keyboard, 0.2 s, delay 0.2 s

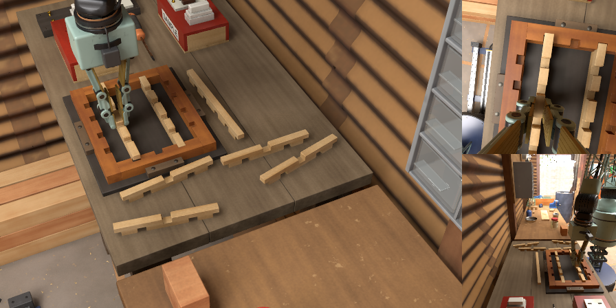R -257 900 1031, 0 100 0, 91 0 42, 15. Camera 955, -1 70 71, 100 1 0

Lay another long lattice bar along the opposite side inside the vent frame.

> f6 x15
